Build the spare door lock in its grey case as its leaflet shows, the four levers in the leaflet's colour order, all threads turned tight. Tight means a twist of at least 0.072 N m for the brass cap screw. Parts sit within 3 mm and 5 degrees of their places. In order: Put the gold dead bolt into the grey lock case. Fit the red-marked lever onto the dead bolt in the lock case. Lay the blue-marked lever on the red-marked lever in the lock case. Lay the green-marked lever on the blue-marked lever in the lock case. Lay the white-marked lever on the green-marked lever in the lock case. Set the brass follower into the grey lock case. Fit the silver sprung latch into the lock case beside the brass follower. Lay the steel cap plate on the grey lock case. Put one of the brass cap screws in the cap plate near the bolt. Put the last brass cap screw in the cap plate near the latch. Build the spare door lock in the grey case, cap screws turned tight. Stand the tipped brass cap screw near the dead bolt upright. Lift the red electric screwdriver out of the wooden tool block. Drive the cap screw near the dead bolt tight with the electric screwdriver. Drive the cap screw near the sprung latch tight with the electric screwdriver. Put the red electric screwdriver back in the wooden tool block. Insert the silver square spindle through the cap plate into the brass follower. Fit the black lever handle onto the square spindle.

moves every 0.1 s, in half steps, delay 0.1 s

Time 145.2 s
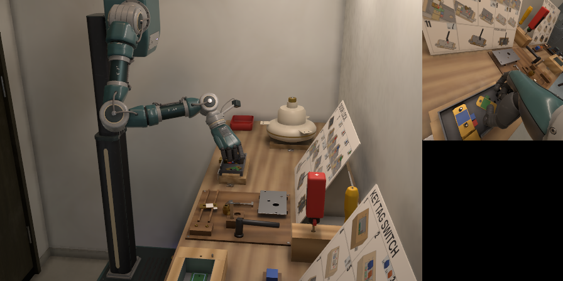C520 R518655631514598513547505412020t517522607i517572608m507543574r490540566l478539560e417611630

hold
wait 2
Rt500499501i500501502
Rt501495508i499508510
Rt502483516i498520516
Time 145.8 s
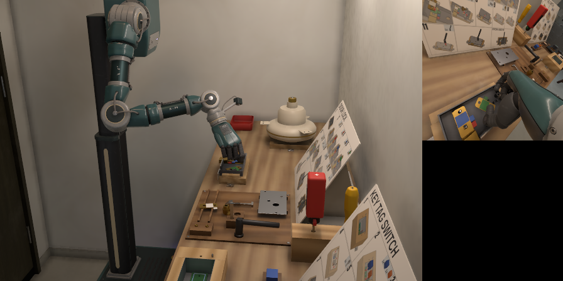C520 R519653631513598514545506411021t517522607i517572609m507543574r490540566l478539560e418611631

Rt500473516i499527514
Rt499471509i500522507
Rt498482502
Rt498492499i500506499
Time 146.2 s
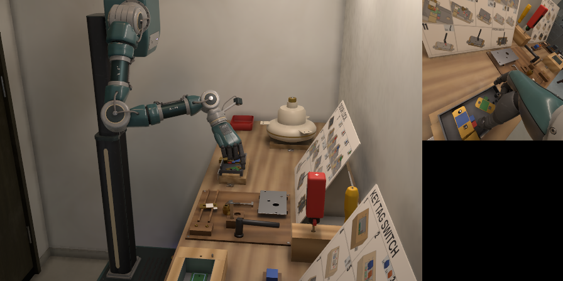C520 R519653631513598514546506411064t517493624i515602625m507543574r490540566l478539560e418611631

Rt498497499
hold
hold
Rt500506501i500495501
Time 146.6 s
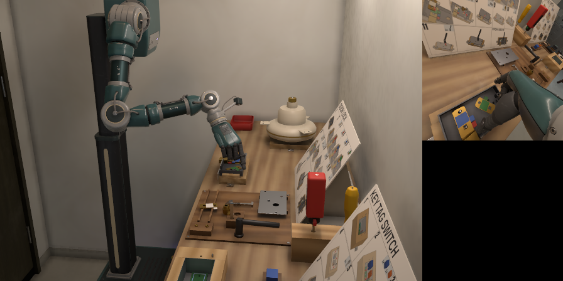C520 R519653631513598514545506411071t515488623i515604624m507543574r490540566l478539560e418611631

Rt500512501i500489501
Rt500516501i500488501
Rt500513500i500492499
Rt500512500i500492499
